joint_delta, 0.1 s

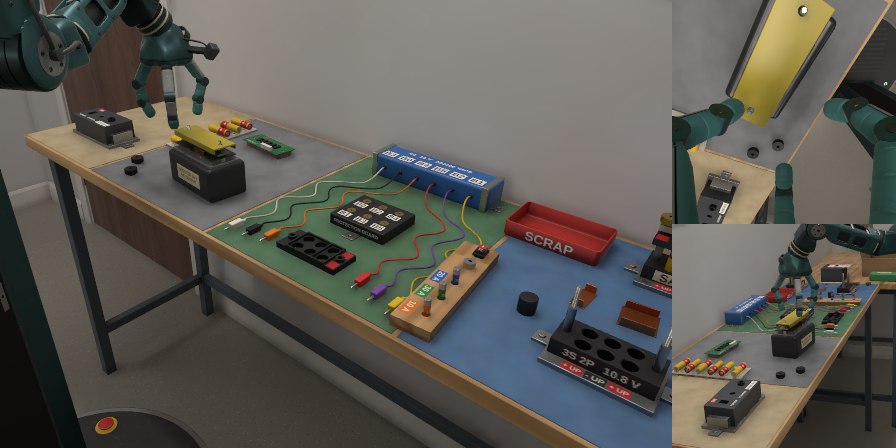R joints -96 5 106 -23 -78 -145, 84 379 951, 0 0 -100, -52 -85 0, 81, tips 0 -49 153, 42 24 152, -42 24 152. Torso joints 825. Base. Camera 620 -497 1272, -21 85 -49, 97 25 2

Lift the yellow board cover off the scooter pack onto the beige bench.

R492501500494497506501t500500500i501500500m499500500 B538500499
